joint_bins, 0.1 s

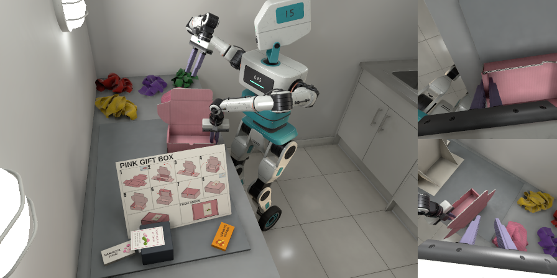R joints 134 49 -87 111 107 -101 64, 422 -204 1229, 43 0 -90, 1 -100 0, 41. L joints 111 13 -120 93 117 -62 122, 436 21 913, -6 -9 -99, 81 -58 0, 9. Torso joints 365. Base. Camera 1261 909 1932, -52 -58 -63, -78 63 6

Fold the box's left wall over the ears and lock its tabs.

129 128 128 129 128 128 129 82 131 122 127 132 128 134 155 13 128 128 128 128
